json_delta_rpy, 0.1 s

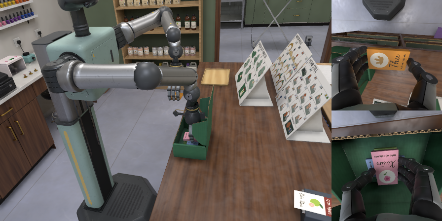R 529 11 48, 1 0 -100, -2 100 0, 51, tips 0 -35 145, 23 33 147, 0 33 147, -23 33 147. L 400 213 155, 0 -17 -98, 0 98 -17, 90, tips 0 57 145, 23 -51 146, 0 -51 146, -23 -51 146. Base. Camera 729 -969 819, -27 81 -53, 96 27 -8

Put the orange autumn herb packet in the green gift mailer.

{"right": {"position": {"x": -0.1, "y": 0.6, "z": -0.6}, "grip": 0.28}, "left": {"position": {"x": -0.3, "y": 0.3, "z": 0.1}, "grip": 0.59}}
